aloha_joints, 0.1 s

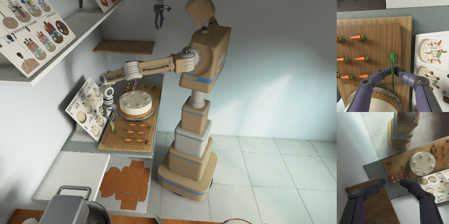R joints 158 -10 -146 69 -56 84 69, 387 -121 1428, 0 0 -100, 0 100 0, 29, tips 0 -23 146, 0 22 147. L joints 87 42 -124 56 -57 17 -50, 440 482 972, 0 0 -100, 94 35 0, 0, tips 0 8 145, 0 -7 146. Torso joints 685. Base. Camera -315 1305 1893, 31 -72 -62, -91 -41 3
[1.520, 0.738, -2.169, 0.973, -1.003, 0.300, -0.871, 0.00, 0.000, 0.008, 0.145, 0.000, -0.007, 0.146, 2.752, -0.177, -2.546, 1.198, -0.974, 1.473, 1.212, 0.23, 0.000, -0.023, 0.146, 0.000, 0.022, 0.147, 0.685, 0.000, 0.000, 0.000]

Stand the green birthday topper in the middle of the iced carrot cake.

[1.607, 0.772, -2.139, 1.103, -1.085, 0.253, -0.820, 0.00, 0.000, -0.004, 0.139, 0.000, 0.010, 0.137, 2.752, -0.176, -2.545, 1.199, -0.975, 1.472, 1.212, 0.23, 0.000, -0.023, 0.146, 0.000, 0.023, 0.147, 0.685, 0.000, 0.000, 0.000]
